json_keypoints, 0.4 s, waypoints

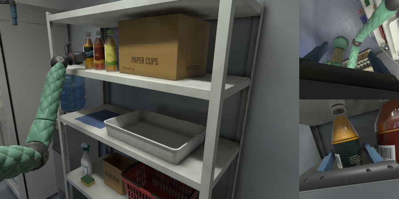R 1060 -418 462, 68 -68 29, -71 -71 0, 77. L 730 -120 584, 0 0 -100, 0 -100 0, 110. Camera -179 -658 486, 96 -10 -26, -10 -99 2
{"right": {"points": [978.4, -337.0, 427.8, 1094.2, -383.9, 462.0, 1025.5, -452.6, 462.2]}, "left": {"points": [729.7, -120.0, 703.7, 729.7, -184.8, 583.6, 729.6, -54.8, 583.8]}}

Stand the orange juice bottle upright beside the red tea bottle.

{"right": {"points": [928.3, -288.1, 432.5, 1044.6, -335.5, 463.7, 976.0, -404.2, 464.0]}, "left": {"points": [730.1, -120.7, 703.4, 730.0, -185.4, 583.3, 729.9, -55.4, 583.6]}}
